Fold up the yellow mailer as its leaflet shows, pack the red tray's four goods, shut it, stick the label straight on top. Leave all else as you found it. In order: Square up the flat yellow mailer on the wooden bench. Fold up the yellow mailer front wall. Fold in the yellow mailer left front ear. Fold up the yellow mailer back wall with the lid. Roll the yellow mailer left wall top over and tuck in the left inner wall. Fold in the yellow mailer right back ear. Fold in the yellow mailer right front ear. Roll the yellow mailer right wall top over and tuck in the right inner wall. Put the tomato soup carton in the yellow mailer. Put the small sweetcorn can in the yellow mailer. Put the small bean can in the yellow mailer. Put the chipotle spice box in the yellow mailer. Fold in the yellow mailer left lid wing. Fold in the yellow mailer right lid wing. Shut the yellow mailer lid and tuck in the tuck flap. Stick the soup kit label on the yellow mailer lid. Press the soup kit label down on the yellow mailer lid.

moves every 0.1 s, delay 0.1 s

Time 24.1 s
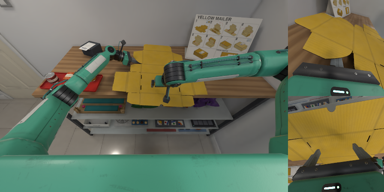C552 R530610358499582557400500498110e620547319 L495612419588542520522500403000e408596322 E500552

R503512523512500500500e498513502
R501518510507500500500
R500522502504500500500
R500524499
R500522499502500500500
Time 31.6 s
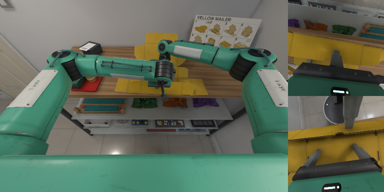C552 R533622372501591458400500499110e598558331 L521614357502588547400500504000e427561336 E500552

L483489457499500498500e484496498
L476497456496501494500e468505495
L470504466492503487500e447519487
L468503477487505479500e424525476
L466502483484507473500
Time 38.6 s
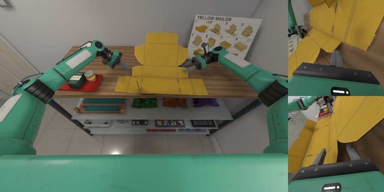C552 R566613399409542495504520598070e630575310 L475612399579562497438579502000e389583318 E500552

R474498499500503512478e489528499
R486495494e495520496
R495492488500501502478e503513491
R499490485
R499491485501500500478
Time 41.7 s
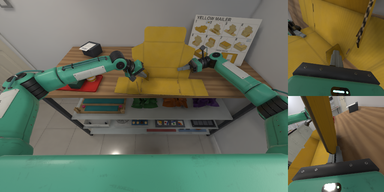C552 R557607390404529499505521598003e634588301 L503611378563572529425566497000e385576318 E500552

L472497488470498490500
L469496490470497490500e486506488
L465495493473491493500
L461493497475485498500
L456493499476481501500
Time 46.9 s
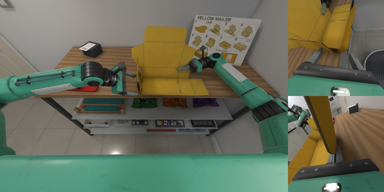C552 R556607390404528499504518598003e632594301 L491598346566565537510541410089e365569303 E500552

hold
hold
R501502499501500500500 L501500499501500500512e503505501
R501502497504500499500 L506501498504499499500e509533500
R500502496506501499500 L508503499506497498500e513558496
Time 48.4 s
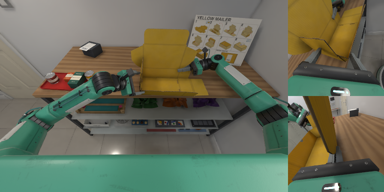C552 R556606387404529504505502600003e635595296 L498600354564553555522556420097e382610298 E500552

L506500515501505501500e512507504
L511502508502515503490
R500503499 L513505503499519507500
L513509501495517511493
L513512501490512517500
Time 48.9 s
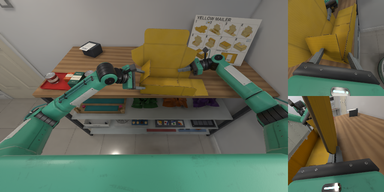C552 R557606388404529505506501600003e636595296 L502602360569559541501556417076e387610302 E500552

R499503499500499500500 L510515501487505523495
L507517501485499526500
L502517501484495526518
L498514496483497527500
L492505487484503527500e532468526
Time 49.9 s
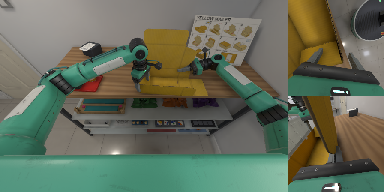C552 R556607388405529505506501600003e635595296 L500610357507600502444505417088e410580329 E500552

L492502514505529509476e505481505
L496502516506529507500
L498502518507529507489
L500502517510528506500
L503504515514527504490
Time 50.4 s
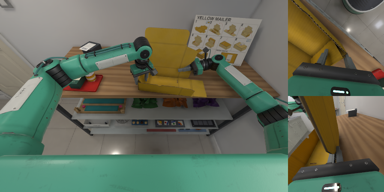C552 R557607388405529507507501600004e635595296 L497610365495599512409500459052e412569332 E500552

L504505513517526503490
L506506513517526502490
L505510515520521501490e488501496
L505515516525513500490e489505496
L504514512521506498490e494507497
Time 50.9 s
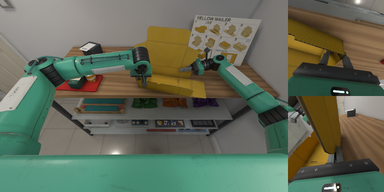C552 R559607389405529508508501600005e636595296 L497612372499590544400499500038e407566331 E500552

L505511506510502498490e499507499
L505510503503500499490e502508500
L505510502501500500490e505507501
hold
hold
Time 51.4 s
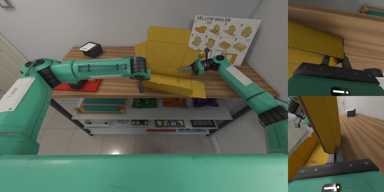C552 R559607389405529508508501600005e636595296 L497613374503582557400500505033e404567330 E500552

hold
hold
L506509502500499500490
hold
L506508501500499500490
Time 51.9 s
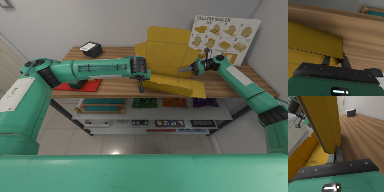C552 R559607389405529508508501600005e636595296 L497613374503583556400500505031e404567330 E500552

L507508501501499500490
L507508501
hold
R489502495499497500500 L507508501500501500500
R491502496499501500500 L506506502500504500504
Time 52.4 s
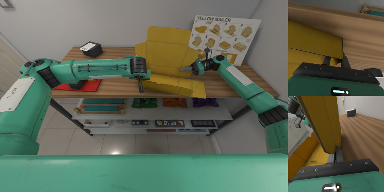C552 R559607389405529508508501600005e636595296 L497613374503582557400500505029e403567330 E500552

R492502497499503500500 L505505502500507500510
R494502497499504500500 L503503503500508500505
R499502498500506500500 L498499502500507500500
R500502498500507500500 L498496501501508499500
R501502498499505499500 L498497504501507500500
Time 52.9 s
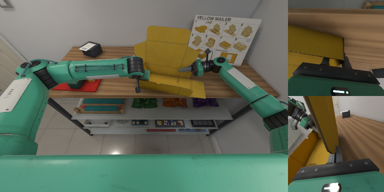C552 R558607389406528519520501598003e639595291 L497613375510583556402500518034e400567328 E500552

R501502498499502499500 L500500511500503500500
L502502517500500500493
L503503519
L505504519500500500497e509499504
L506504519
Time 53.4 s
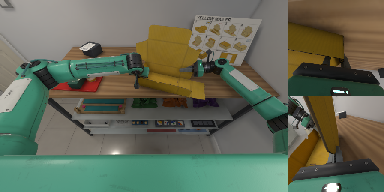C552 R560607389407529524525501597004e641595288 L498614382513582555403500523028e400567328 E500552

L506504516501500500497
R493502496 L505503509501500500505
hold
L503502500500499500507
hold
L503502500
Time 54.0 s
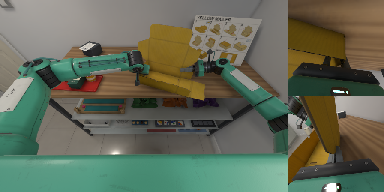C552 R561607389407529525526501597004e641595288 L499614387514582555403501523028e402567329 E500552

hold
hold
R494502497 L501499500501503500510
R495502498499496500500 L498498501501507500519
R501502500 L493496502500508501500
R502501500500497499500e497498506 L493495501500507500507
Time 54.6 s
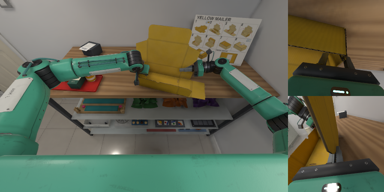C552 R560607389407529523524501597003e640595289 L499614388517582554404501528047e401567328 E500552

R502501499500495499500e495497509 L496494496501502500500
R501502499500492499500 L498494491501496500500
R501502499500491499500 L500494489500493500500
R501502499501491499500 L501494488500493500500
R500502499501491498500 L501495489500493500500
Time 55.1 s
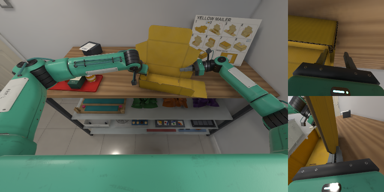C552 R560607389405528514515502599003e638595292 L498612385517582554404501529054e399566328 E500552

R500502498500491498500 L502496489500492500500
R500502498500494499500 L502500491500492500500
L503503493500493500500
L503506493500493501500e510500504
R501502499 L503507493500493501500
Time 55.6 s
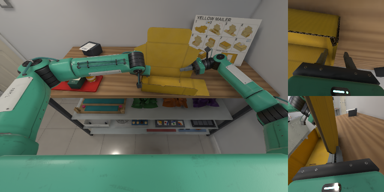C552 R560607389404529505505502600003e635594296 L499611380510582556401501516054e403566329 E500552

L503507494500493500500
L503507494500493500500
L502505496
L500502498500498500500
hold
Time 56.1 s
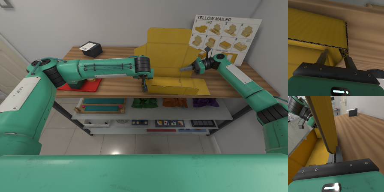C552 R560606389404529504505502600003e635594297 L501615378503582557400500504054e408567331 E500552

hold
L500499499500501500473
L501499498500501500460
L501499498501500501460
L499499498501500501471
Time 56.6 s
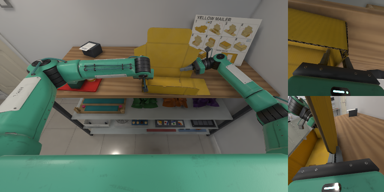C552 R560606389404528504505502600003e635594297 L502615377503582557400501505030e408568331 E500552

hold
L499499500
hold
hold
R500501499500499499514 L500503500500500500506
R501501499500499498532 L500507500
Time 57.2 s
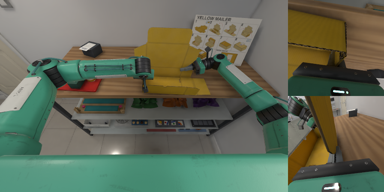C552 R560606389404528504505502600003e635595297 L502615377503582557400500505009e408567331 E500552

R505500500500500497500 L500509499
R513498500500500495514 L499511499
R529499500500499488500 L500514499
R544499500500499482500 L500516499
R552499499499500479500 L500518499
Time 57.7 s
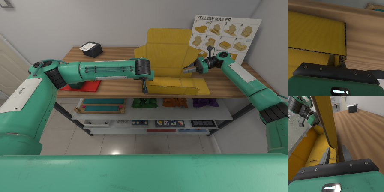C552 R567607390407538503504501600040e637591297 L502616377504582557400501505009e408569331 E500552

R550500498499500479500e511474499 L500520499500499500506
R530500499499500486500e506482501
R510500500 L499518500
L499518500502500501500
hold
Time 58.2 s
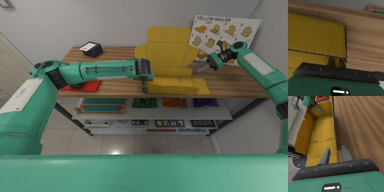C552 R587607389421561503505502600040e641581297 L502618377504583555400501505009e408570331 E500552

hold
hold
hold
R499500501
R499500502
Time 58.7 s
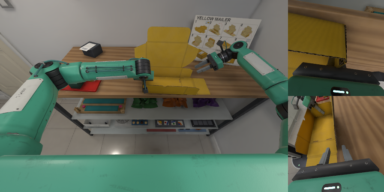C552 R587607389421561503505502600040e641580297 L502618377503583555400501505009e408570331 E500552

R499500502
hold
hold
L500518501
L500520501
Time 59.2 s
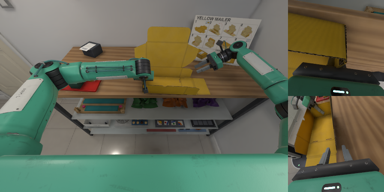C552 R587607390421561503504502600040e641581297 L502618377503583555400501505009e408570331 E500552

hold
hold
L500520501
L500522501
L500523501
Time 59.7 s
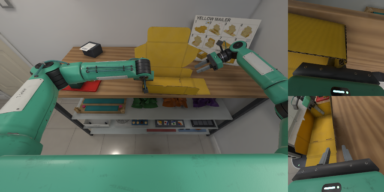C552 R587607390421561503504502600040e641581297 L502618377503584555400501505009e409570332 E500552

hold
L500523501
hold
hold
hold
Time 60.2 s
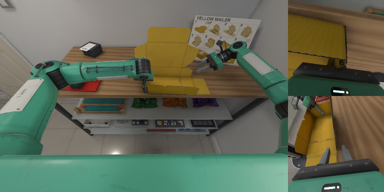C552 R587607390421561503504502600040e641581297 L502618377503584554400501505010e409570332 E500552

hold
hold
hold
hold
hold
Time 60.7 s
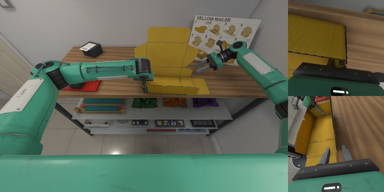C552 R587607390421561503504502600040e641581297 L502618377503584554400501505010e409570332 E500552

hold
L500511502505500500510e502503500
L501501502505500500509e502497501
L501495502
L500493501505500500481
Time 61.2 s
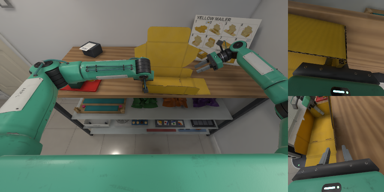C552 R587607390421561502504502600040e641580297 L502618377503584554400501505019e409569331 E500552

L499494500
hold
hold
hold
hold
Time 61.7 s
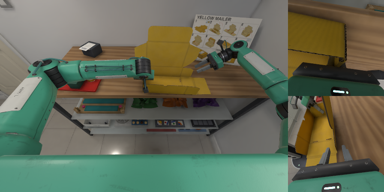C552 R587607389421561502504502600040e641580296 L502616377503582557400500505009e408568331 E500552

hold
hold
L498500499
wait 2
L499499499
hold
L499499499500500501506
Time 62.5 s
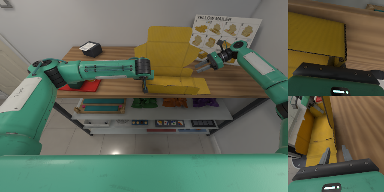C552 R587607389421561502504502600040e641580296 L502616377503582557400501505009e408568330 E500552

L499500499500499502500
L498500499501498504500
L498500499501498505500
L497501500501498506500
L497504500
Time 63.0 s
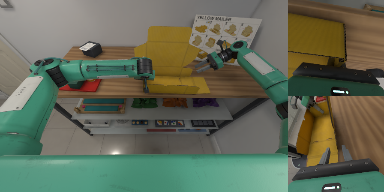C552 R587607389421561502504502600040e641580296 L502616377499583556400497504010e410567331 E500552

L497508500501499504506
L497511500
L497513500502499503506
L497517500
L497520500
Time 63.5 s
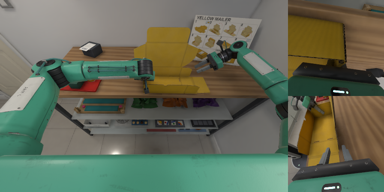C552 R587607390421561503505502600040e641580296 L502617377498582557400496504011e410568332 E500552

L497520500
hold
L497518500
hold
hold
L497519501503499504500
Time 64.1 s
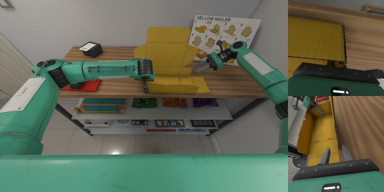C552 R587607390421561503504502600040e641581297 L502618377498583555400496503011e411569332 E500552

L496521501
L496523501
L496525501503498505500
L496525501
hold
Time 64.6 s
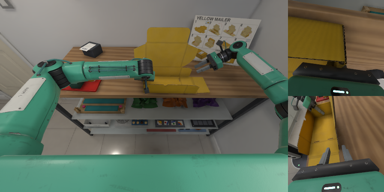C552 R587607390421561503504501600040e641581298 L502618378498584555400495504011e411569333 E500552

hold
L497524501504499502500
L497524501504500499500
L498524501504501497500e495509497
L498524501505502496500e493511496
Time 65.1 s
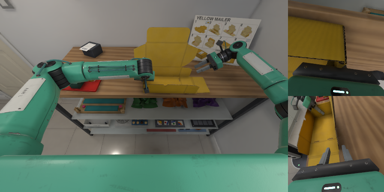C552 R587607390421561503504502600040e641581297 L502619377500585553400498503011e410570332 E500552

L498523502
hold
hold
hold
hold
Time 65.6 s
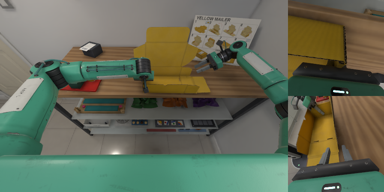C552 R587607390421561503504502600040e641581297 L502619377502585553400501504011e409569332 E500552

hold
hold
hold
hold
hold
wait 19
